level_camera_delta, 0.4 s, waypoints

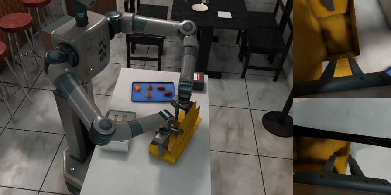R 98 1313 1003, 0 100 0, -52 1 -85, 47. L 209 1287 1200, -1 100 0, -84 -1 54, 46. Base. Camera 1371, 0 67 74, 100 0 0

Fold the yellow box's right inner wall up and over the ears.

R496525494500500500484 L501512502500500499501 B500500500
